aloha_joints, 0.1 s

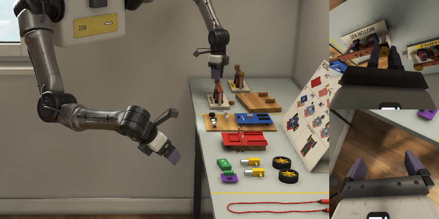R joints 33 13 -15 71 59 -88 112, 596 -153 905, 6 66 -74, 99 -15 -5, 94. L joints 40 101 -86 116 76 -46 35, 239 556 927, 0 0 -100, -25 97 0, 24. Torso joints 442. Base. Camera 1554 -1152 1557, -65 68 -35, 72 69 0
[0.692, 1.763, -1.494, 2.016, 1.334, -0.795, 0.607, 0.26, 0.567, 0.226, -0.257, 1.233, 1.033, -1.534, 1.953, 1.00, 0.442, 0.000, 0.000, 0.000]

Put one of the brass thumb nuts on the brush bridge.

[0.688, 1.750, -1.497, 2.005, 1.332, -0.792, 0.607, 0.00, 0.567, 0.226, -0.257, 1.234, 1.033, -1.534, 1.954, 1.00, 0.442, 0.000, 0.000, 0.000]
